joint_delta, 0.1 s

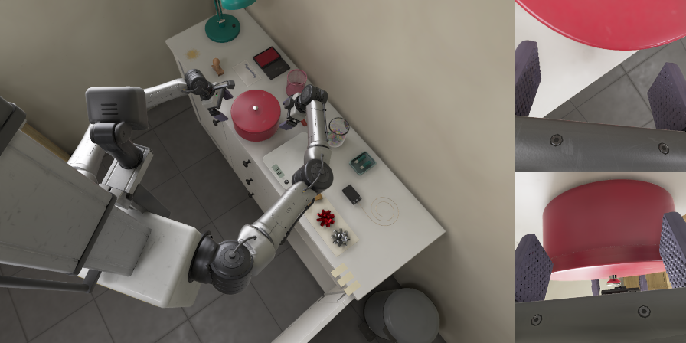R joints 68 25 -67 46 98 -81 95, 675 -201 882, -7 52 -85, -99 -16 -1, 94. L joints 69 22 -79 69 -88 60 -41, 635 43 882, 8 -53 -85, -99 -16 1, 94. Torso joints 329. Base. Camera -10 -342 2028, 34 14 -93, 32 -95 -3

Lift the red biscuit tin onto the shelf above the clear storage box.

R483484502467492515473500 L480486498468500487476500 B500500500
